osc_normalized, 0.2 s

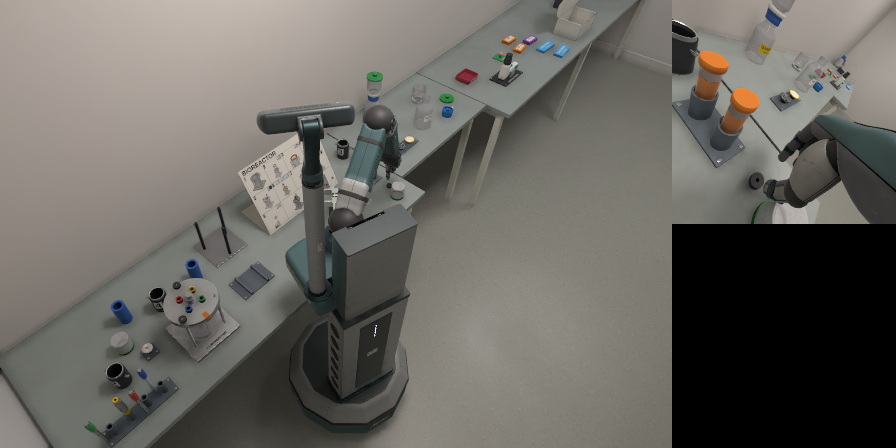R 411 -442 88, 4 4 -100, 53 -85 -1, 18, tips 15 24 124, 16 70 125, 6 43 74. Base. Camera -773 521 1502, 56 -33 -76, -50 -87 0

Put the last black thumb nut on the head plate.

[0.002, -0.010, -0.085, -0.001, -0.008, -0.022, 0.62, 0.000, 0.000, 0.000, 0.000, 0.000, 0.000, 0.000, 0.000, 0.000, 0.000, 0.000, 0.000]
